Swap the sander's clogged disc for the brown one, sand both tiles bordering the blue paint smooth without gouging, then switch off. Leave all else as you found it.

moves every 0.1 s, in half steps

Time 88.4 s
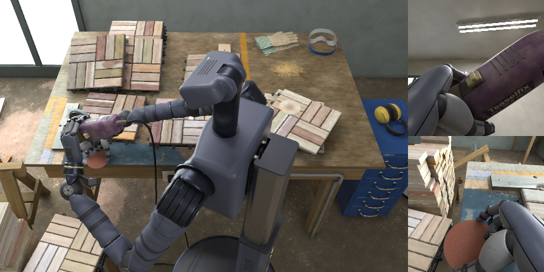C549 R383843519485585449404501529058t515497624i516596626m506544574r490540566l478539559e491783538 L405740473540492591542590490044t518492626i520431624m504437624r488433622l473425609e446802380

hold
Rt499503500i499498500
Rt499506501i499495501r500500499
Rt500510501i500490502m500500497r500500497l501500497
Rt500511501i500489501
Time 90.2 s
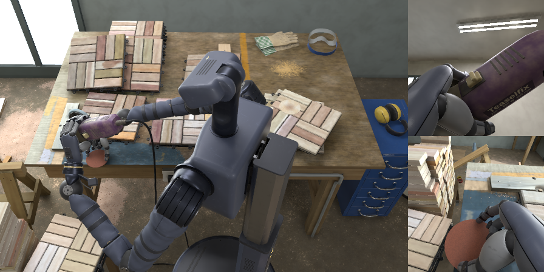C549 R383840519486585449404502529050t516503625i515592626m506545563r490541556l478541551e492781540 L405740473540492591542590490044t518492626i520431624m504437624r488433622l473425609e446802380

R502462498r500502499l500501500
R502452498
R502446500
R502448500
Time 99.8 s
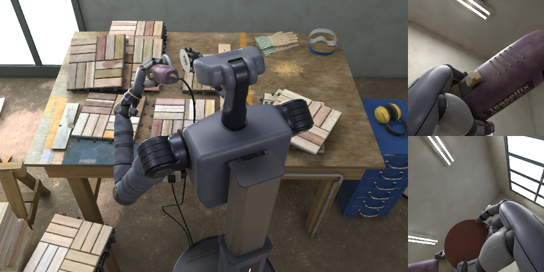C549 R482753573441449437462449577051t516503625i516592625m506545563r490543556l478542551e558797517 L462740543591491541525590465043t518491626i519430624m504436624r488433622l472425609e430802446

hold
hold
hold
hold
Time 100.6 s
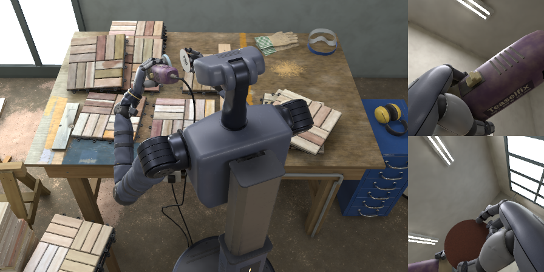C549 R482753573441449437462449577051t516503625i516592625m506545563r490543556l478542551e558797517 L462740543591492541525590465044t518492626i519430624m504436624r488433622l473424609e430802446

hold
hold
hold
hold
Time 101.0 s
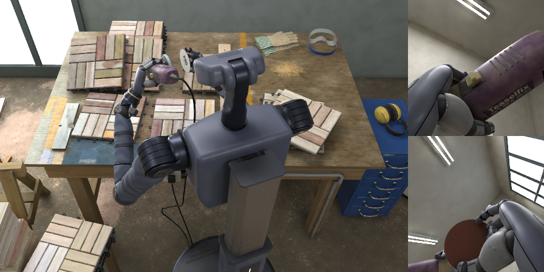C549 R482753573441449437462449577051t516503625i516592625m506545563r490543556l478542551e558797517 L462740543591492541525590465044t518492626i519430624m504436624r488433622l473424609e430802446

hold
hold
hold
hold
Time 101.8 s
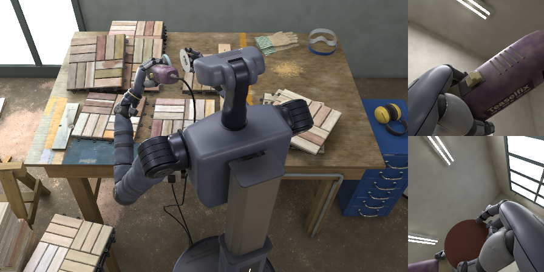C549 R481753573441450437462449577051t516503625i516592625m506545563r490543556l478542551e558797517 L462740543591492541525590465044t518492626i519430624m504436624r488433622l473424609e430802446

R449504474495498491500
R445504471
R455502475498500496500
R466498480
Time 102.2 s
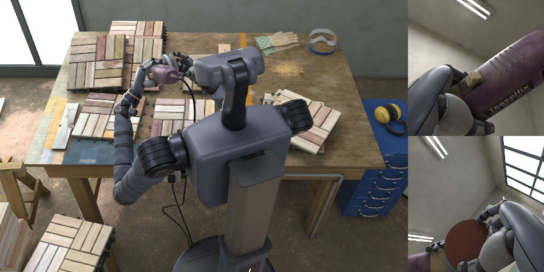C549 R470754567439451438458453578051t516503625i516592625m506545563r490543556l478542551e553798514 L461740543591491541525590465044t518492626i519430624m504436624r488433622l473424609e430802446

R478498483
R484498486
R485496488500500498500
R487494488505506491500
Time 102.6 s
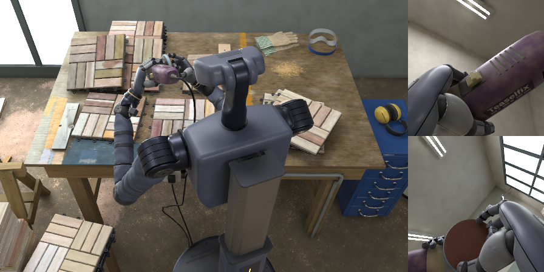C549 R465754565438452438458454578051t516503625i516592625m506545563r490543556l478542551e551798513 L461740543591491542525590465044t518492626i519430624m504436624r488433622l473424609e430802446

R491494489510512481500e532506506
R497494490513514475500
R503492490513514475500
R505492491513512477500 Li501511497r501502499
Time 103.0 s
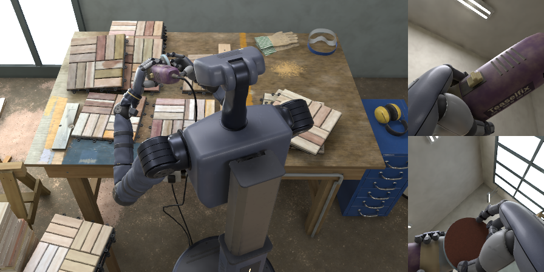C549 R465754565424469443459454579050t516504625i516593625m506545563r490543556l478542551e559799515 L461740543590492543525590465044t518492626i519430624m504437624r488433622l473424609e430802446

R503492492513512475500
R501492492515512476500
R503492492513512477500t501506500i499492501 Lr500504499
R503496492508506485500t500502500i500497500
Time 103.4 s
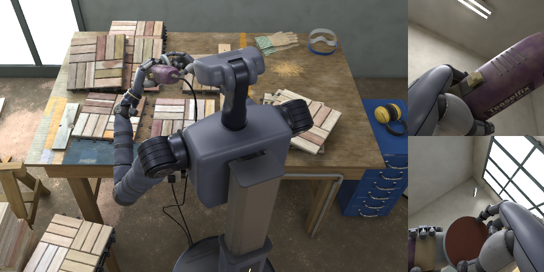C549 R465753564415487449459453579050t517504625i515593625m506545563r490543556l478542551e569797519 L461740543590492543525590465044t518492626i520430624m504437624r488433621l473424609e430802446

R501498494t499499500i500501500
Rt499497500i501502500
Ri500503500
Lt505473499r500503500l499504500
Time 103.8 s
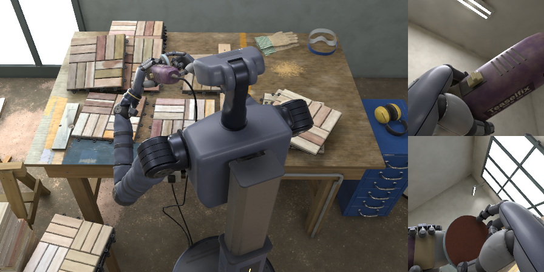C549 R465753564415489448459453578053t516502625i516595625m506545563r490543556l478542551e570797520 L461740543590492543525590465044t517492626i520430624m504437624r488433621l473424609e430802446

Rt500499500i500502500
Rt500499500
Rt500498500i500504500 Lr500501500
Rt500498500
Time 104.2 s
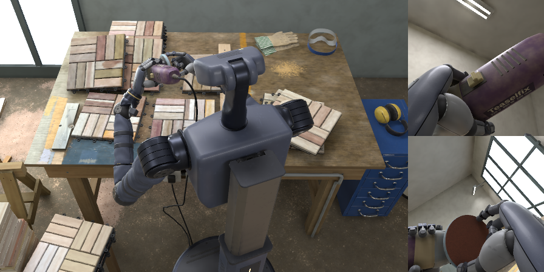C549 R465753564415489448459453578057t516500625i516598625m506545563r490543556l478542551e570797520 L461740543590492543525590465044t518492626i520430624m504437624r488433622l473424609e430802446

Ri500504500
hold
Rt500498500i500503499m500499502r500499502l500499501
R506498499t500497500m500499506r500498504l501498503
R514498502m500498507r500499503l501498506
R521498507t499498500i499501500m500499507r500499506l500500504
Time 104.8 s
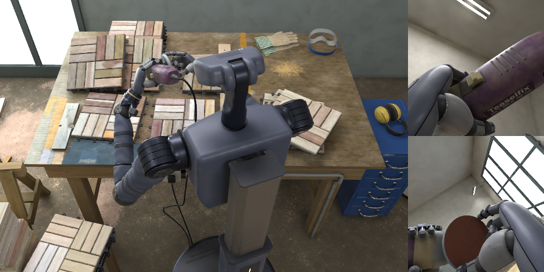C549 R466753565415489448458453578061t516496625i516601625m506543568r490541559l479540554e571796520 L461740543590492542525590465044t519492626i520430624m504437624r488433622l472424609e430802446

R531498514i499498501m500500505l500499503
R546498521m500501504r500500504l500500502e528494505
R559500527r500500502e536492506
R570500534i500499500r500500502l500500502e538492506
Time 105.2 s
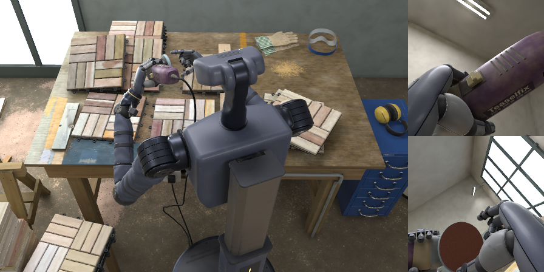C549 R475753570415489448458453578061t515495625i515599626m506543574r490541564l478540557e577795521 L462740543591492541525590465044t519492626i520430624m504437624r488433622l472424609e430802446

R572500535i500499500e536492506
R548498522
Rr500499501l501500501
Lt503473499r500502499l500504500
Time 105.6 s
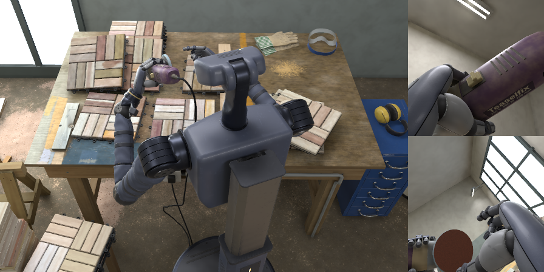C549 R485754575415489448458453578061t515495625i515598626m506544574r490541565l478539559e582794522 L462740543591492541524590465044t519492626i520430624m504437624r488433622l472424609e430802446

R498498496
hold
hold
Lr500503499
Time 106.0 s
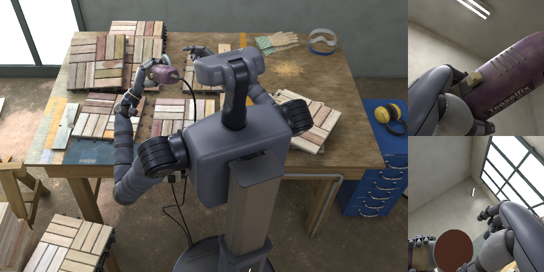C549 R485754575415489448458453578061t515495625i515598626m506544574r490540566l479540559e581794522 L462740543591492541524590465044t518492626i520430624m504437624r488433622l472424609e430802446

hold
Rt500499500i501501500m500500503
Rt500497499i502503499m499503518r500498507l500499502
Rt500495499i504506499m498522541r499505533l501497519 Lt502472499l501504500
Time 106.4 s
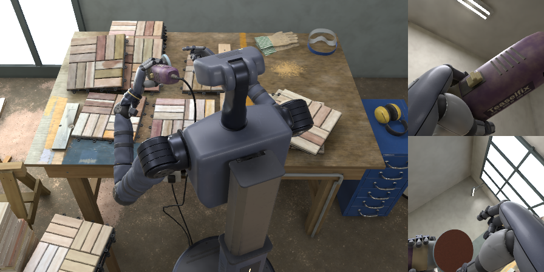C549 R485754575415489448458453578062t515494625i516599625m506543579r490539567l479539560e581794522 L462740543591492541525590465044t518492626i520430624m504437624r488433622l472424609e430802446

Rt500494498i505506499m498544545r497539554l498517543
Rt500495499m499554533r499561547l493552544
Rm500543512r500556523l492566523
Rm500524502r498534503l495549501
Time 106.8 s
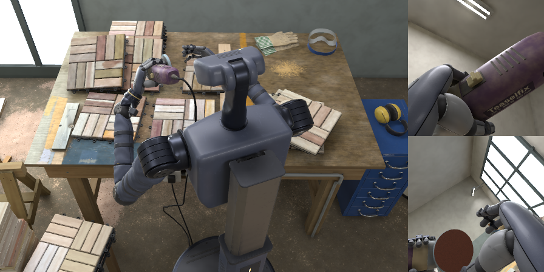C549 R485754575415489448458453578096t515488623i521605624m504596626r489591623l473582609e581794522 L462740543591492541524590465044t518493626i520430624m504437624r488433622l473424609e430802446

Rm500510499r499516498l499520494
hold
R504498498t500502501i500498501m500499500r499501499l501500500
R519500506m500498500l500499501 L502502500493498505500
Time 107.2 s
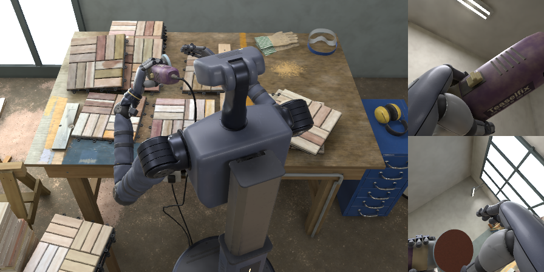C549 R485754575415489448458453578096t515488623i521605624m504606625r488606621l472602603e581794522 L462740543591492541524590465044t518493626i520430624m504437624r488433622l473424609e430802446

R538504519 L503514506488496513500
R563508533l500501500 L505526513482496520500
R579508544500502498500 L506536519477494525500
R586512538497508492500e556482503 L506540521477492527500
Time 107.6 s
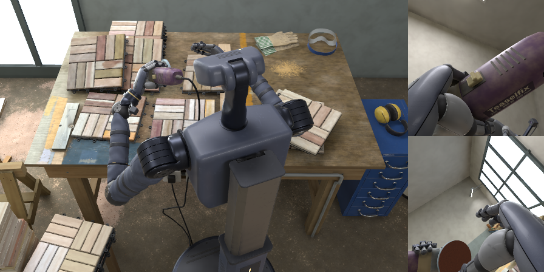C549 R497756582415489449458454578096t515490624i521603625m504604625r487604621l472601604e586793522 L462747546589508544514589456044t518492626i520430624m504436624r488433622l473424609e423799444

R582514526494514483500 L506538521477492527500
R566514508493518477500 L506538519475494527500t499472498l500503501
R547512493493520475500l499501499 L506538519475494527500
R534512486493522475500 L504538519476492529500
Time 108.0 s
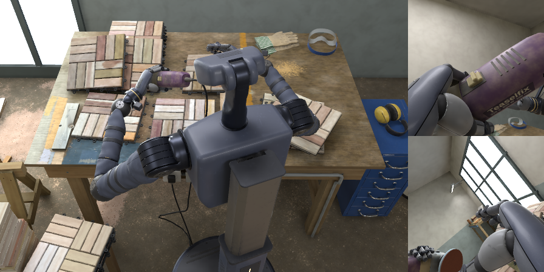C549 R511759586408501460463465586096t515490624i521603625m504604625r487604621l473601604e604788519 L464759552583533545499581442044t517492626i520430624m504436624r488433622l472423609e412790444

R528512485491522475500 L502538520476492529500e445440510
R528512485491520473500 L502538520477492527500l500503500e448436516
R530510485491520473500 L503538523477492527500e449428522
R528510485493522475500 L503538523477492527500e454426529
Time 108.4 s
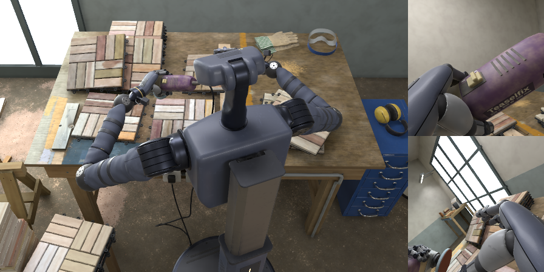C549 R517763584405518475471478593096t515490624i521603625m504604625r487604621l472599605e623776516 L465771557571557541486569429043t517492626i520430624m504436624r488433622l472423609e402778447

R526510485493520475500 L504536521477492527500e466432534
R522510486493516477500 L502526516481494522500e478448530
R519506490496512483500 L499514512486494516500e487464525
R515504490495510487500 L499510510488496513500e494478519
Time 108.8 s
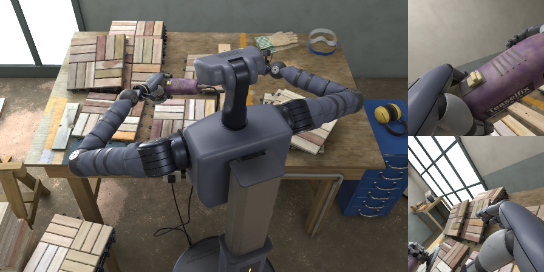C549 R522766583407533486481486597096t515490624i521603625m504604625r487604621l472599605e635753517 L465780561558573535479556420043t517491626i519430624m504436624r487433622l472423609e397768454

R513504489495508489500 L501510508488496513500e500484520
R515504490495510487500e511480491 L505514511486496514500e503488525
R522510486492516481500e512496485 L506524517482494520500e508490533
R526508487493522475500 L507534523479492526500e515492544
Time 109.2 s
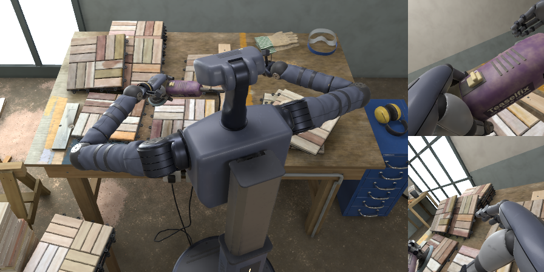C549 R525768581410543493488492599096t515490624i521603625m504604625r487604621l472599605e638747515 L465786564548583529475544414043t517491626i519430624m504436624r487433622l472423609e398766460

R528510487493522475500 L507536525479492528500e520492549
R527510489491522475500 L507538523477494525500e524494549
R526512487491522473500 L509540523477492525500e528492552
R524512487493522473500 L515546524479492528500e534494554
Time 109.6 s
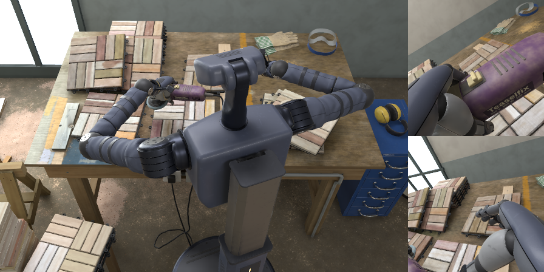C549 R531772579420560504505499600096t515490624i521603625m504604625r487604621l472599605e640746513 L466798570529595516473524407043t517491626i519429624m504436625r487432622l472423609e404765471

R524514485491520473500 L526556521479494526500e542502553
R516522482491520475500 L540564517484496520500e547512546
R501538474493520475500 L551564508491496511500e547524532
R482556466492516479500 L552556500496498504500r500505499l501504500e538528517
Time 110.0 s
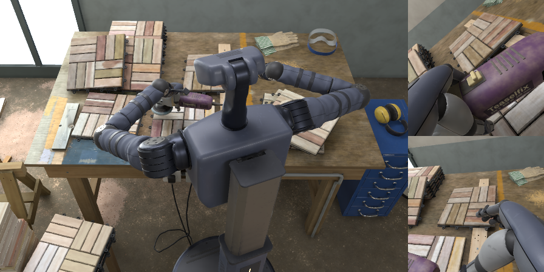C549 R535778576435575512521503598096t515490624i521603625m504604625r487604621l472599605e637750517 L474814574514599505474508404043t518490626i519429624m504436625r487432622l472423609e415769481

R460566461495510487500 L539536494e525522507
R446572459499504494500 L523516495502500500500e512512501
R440572459 L510498497t498475498r501504499e502504498
R446564463 Le498498498
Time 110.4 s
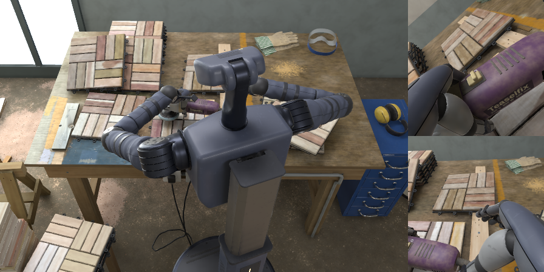C549 R525794568440579513526504597096t515490624i521603625m504604625r487604621l472599605e626766521 L479821574513599505474508404043t518490626i519429624m504435625r487432622l472423609e419772482

R461546473
R478526483
R491512489
hold
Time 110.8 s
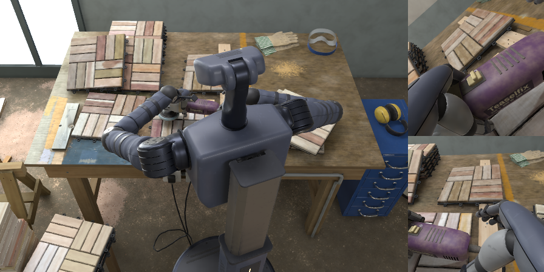C549 R519801565440579513526504597096t515490624i521603625m504604625r487604621l472599605e621773521 L479821574513599505474508404043t518490626i519429624m504435625r488432622l472423609e419772482

L500488496502500498500
hold
hold
Lt497475498
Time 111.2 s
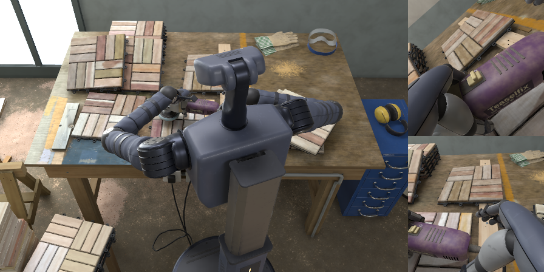C549 R519801564440579513526504597096t515490624i521603625m504604625r487604621l472599605e621773521 L479821573513599506474509404043t518490626i519429624m504435625r488432622l472423609e419773482

hold
L502486496
hold
hold
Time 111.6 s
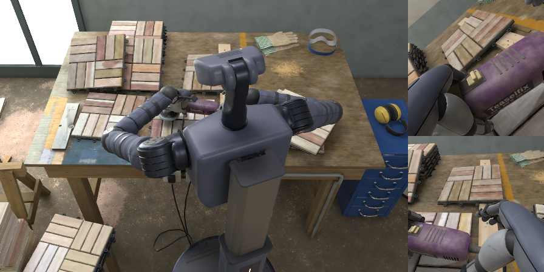C549 R519801565440579513526504597096t515490624i521603625m504604625r487604621l472599605e621773521 L480821573513599506474509404043t518490626i519429624m504435625r488432622l472423609e419773482

hold
R492520499t500502501i500499501m500498500r500499500l500502499 L496508496502498498500
R484544502 L495528493504498496500
R477562503r500499500 L495532493504498496500
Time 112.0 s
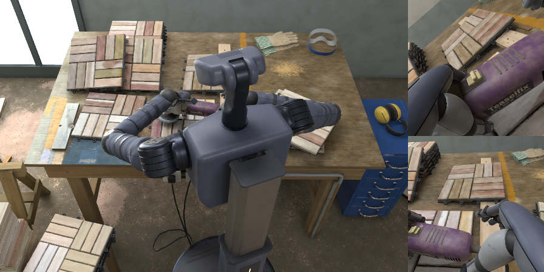C549 R517806565440579513526504597096t515491624i521602625m504603625r487603621l473600605e619776520 L479825573514599508475511404043t518490626i519429624m504435625r488432622l472423609e419775480

R473568505e473534493 L496518498e501510492
R469566506502500500500e468532496 L498504498e498502498
R467558506t500499500 Le498498500
R467550504 Lt496475498i501513497l500504501
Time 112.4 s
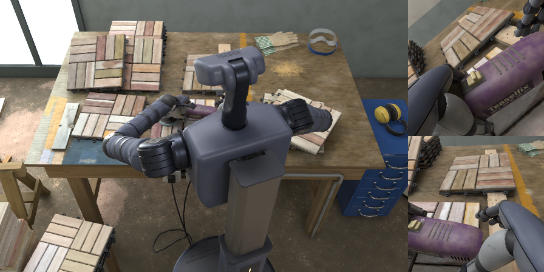C549 R510821567440579513525503597095t515492624i521601626m504602625r487603621l473600605e612783519 L479829573515598509475512404043t518490626i519429624m504435625r488432622l472423609e420777479

R467542504
R475528503 L500488496
R486516500 Ll501503500
R496506498
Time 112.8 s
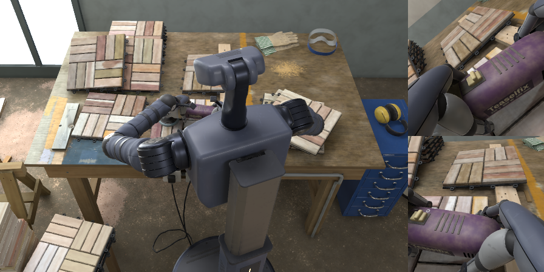C549 R504828568440579513526503597095t515491624i521601626m504602625r487603621l473600605e606788518 L479829573515598509475512404043t518490626i520429624m504435625r488432622l472423609e420777479

hold
R500498498 L502488496500500498500
Ri500499500m500496500r500495500l500496502
R500498498m500495500r500494500 L500488498
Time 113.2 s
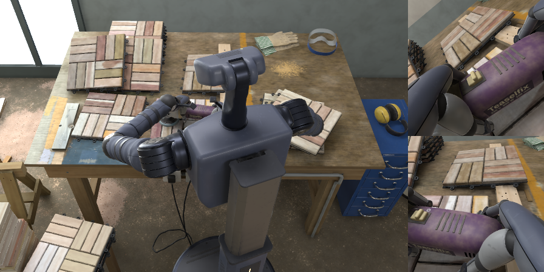C549 R504829568440579514526503597093t515491624i521599626m504600625r487601621l473598606e605788518 L479829573515598509476513404043t518490626i520429624m504435625r488432622l472423609e420777479

Rm500495500l500496502
Rm500495500r500494500l500496502
Rm500495500r500494500l500496502
Rm500495500r500494500l500496502
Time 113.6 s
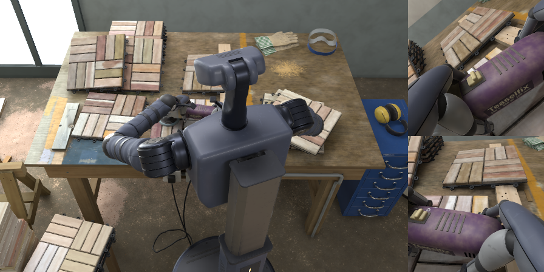C549 R504829568440579514526503597088t515491624i520595627m504594625r487593621l473593608e605788518 L479829573515598509476513404043t518490626i520429624m504435625r488432622l472423609e420777479

Ri501508498m500495500r500494500l500496502
Rm500495500r500494500l500495501
Rm500495500r500494500
Ri500503499m500495500r500495500l500497500
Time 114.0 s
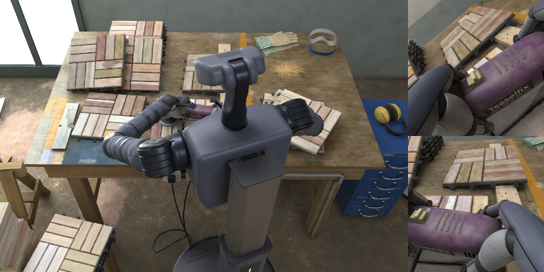C549 R504829568440579514526503597089t515491624i521603625m504588625r487586621l473585610e605788518 L479829573515598509476513404043t518490626i520429624m504435625r488432622l472423609e420777479

Rm500495500r500495500l499500499
Rm500495500r500495500l499502499
Rm500495500r500495500l499503498
Rm500495500r500495500l499504498
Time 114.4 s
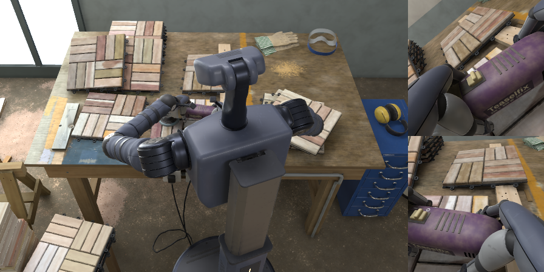C549 R504829568440579514526503597086t515491624i521603625m504582625r487580621l473582611e605788518 L479829573515598509476513404043t518490626i520429624m504435625r488432622l472423609e420777479

Rm500495500r500495500l499506498
Rm500495500r500495500l499508498
Rm500495500r500495500
Rm500495500r500495500
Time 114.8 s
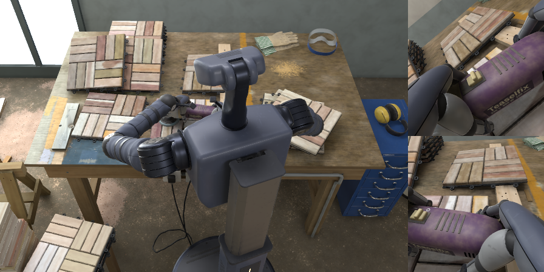C549 R504829568440579514526503597083t515491624i521603625m504576625r488574621l472589609e605788518 L479829573515598509476513404043t518490626i520429624m504435625r488432622l472423609e420777479

Rm500495500r500495500 Lt495475498
Rm500495500r500495500
Rm500495500r500495500
Rm500495500r500495500
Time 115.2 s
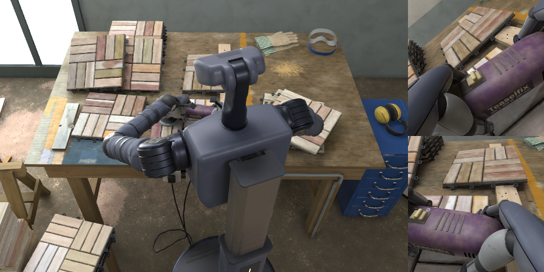C549 R504829568440579514526503597080t515491624i521603625m504570625r488568621l472590609e605788518 L479829573515598509476513404043t518490626i520429624m504435625r488432622l472423609e420777479

Rm500495500r500495500
Rm500495500r500495500
Rm499495500r500495500
Rm499495500r500495500
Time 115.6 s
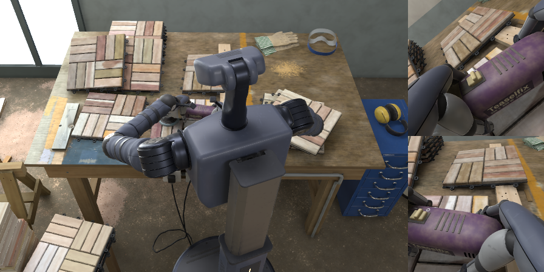C549 R504829568440579514526503597077t515491624i521603625m504563625r488562621l472590609e605788518 L479829573515598509476513404043t518490626i520429624m504435625r488432622l472423609e420777479

Rm500495500r500495500
Rm500495500r500495500
Rm500495500r500495500
Rm500494500r500495500
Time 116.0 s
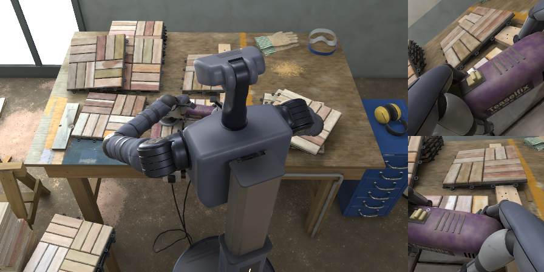C549 R504829568440579514526503597074t515491624i521603625m504558626r488556622l472590609e605788518 L479829573515598509476513404043t518490626i520429624m504435625r488432622l472423609e420777479

Rm500494500r500495500
Rt500508502i500498501m500498499r499512501
Rt500523504i500491503m501496497r500522500
Rt501537502i499483503m501492494l501499500
